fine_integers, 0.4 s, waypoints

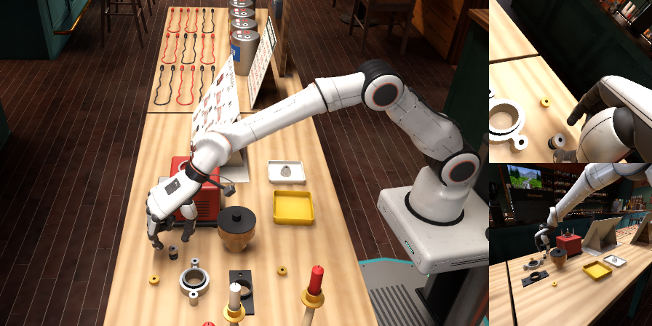R 837 4 847, 1 0 -100, 98 22 1, 29, tips 22 31 177, 22 101 178, 8 62 105, -14 57 93, -31 56 83. Base. Camera 884 919 1780, -20 -78 -60, -97 22 4
83744,442,84674,19547,24459,40,2899,2151,3135,17664,2177,10144,17825,847,6183,10480,-1406,5709,9301,-3059,5609,8333,0,0,0

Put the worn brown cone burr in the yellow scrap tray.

83730,454,85128,19566,24494,4,3309,2151,2533,17764,2126,10944,17925,830,6214,10545,-1410,5664,9334,-2968,5506,8483,-11,18,1
